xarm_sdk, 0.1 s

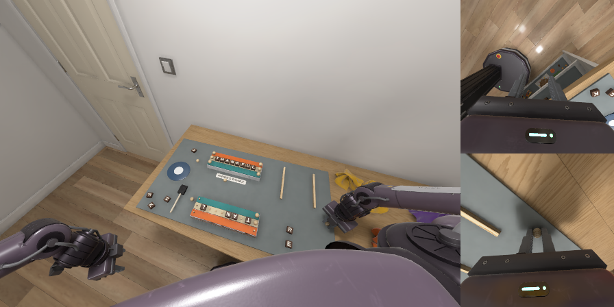R 230 -500 824, 0 0 -100, -97 -23 0, 18. L 293 335 910, -1 1 -100, 99 10 -1, 47. Base. Head -14 50. Camera 128 -20 1577, 62 -16 -77, -25 -97 0
right.set_servo_cartesian([230.0, -500.5, 824.0, 179.9, 0.2, -76.7])
right.set_gripper_position(136)
left.set_servo_cartesian([292.6, 334.7, 910.4, -179.6, -0.6, 96.0])
left.set_gripper_position(363)
base.move(0.0, 0.0, 0.0)
head.move(-14.4, 50.0)

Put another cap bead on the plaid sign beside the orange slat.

right.set_servo_cartesian([229.6, -498.6, 840.2, 179.9, 0.2, -76.2])
right.set_gripper_position(0)
left.set_servo_cartesian([292.6, 334.9, 910.3, -179.6, -0.5, 96.0])
base.move(-0.1, 0.1, 0.0)
